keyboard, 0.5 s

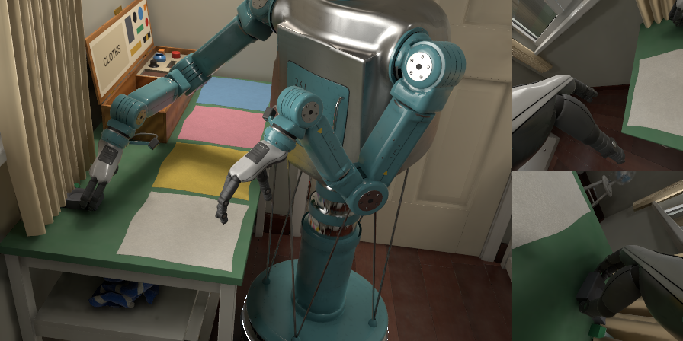R -332 750 1071, -38 93 4, -12 0 -99, 50, tips 15 13 125, 21 78 125, 4 78 126. L 24 614 884, 0 100 0, 78 0 63, 96, tips 15 12 123, 21 -106 124, 4 -106 125. Base. Camera 1493, 4 52 86, 100 -7 0

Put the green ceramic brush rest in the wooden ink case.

R> a12 f1 w2 i1 x15
